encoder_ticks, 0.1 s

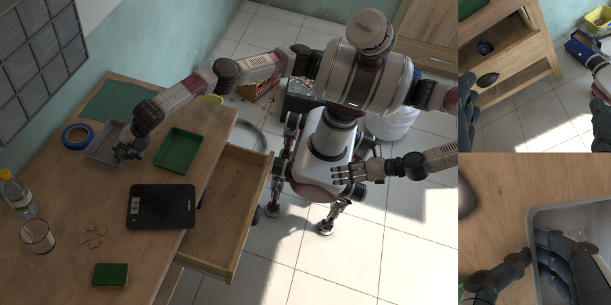R joints 123 43 72 25 82 82 -108, 707 -686 245, 10 -40 -91, -4 -92 40, 0, tips 0 -9 143, 23 5 146, 0 5 146, -23 5 146. L joints 151 41 37 128 1 -22 -34, 464 32 217, -7 -80 -60, -83 38 -41, 126, tips 0 76 145, 23 -74 147, 0 -74 147, -23 -74 147. Torso joints 111. Camera 1375 -173 1301, -60 -14 -79, -32 94 8
3446,2543,2864,2328,2976,2979,817,0,0,-9,143,23,5,146,0,5,146,-23,5,146,3770,2512,2469,3500,2056,1795,1666,126,0,76,145,23,-74,147,0,-74,147,-23,-74,147,111

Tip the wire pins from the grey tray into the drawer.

3462,2556,2857,2386,2968,2997,868,0,0,19,125,23,-12,137,0,-12,137,-23,-12,137,3770,2513,2469,3500,2056,1795,1665,126,0,76,145,23,-74,147,0,-74,147,-23,-74,147,111
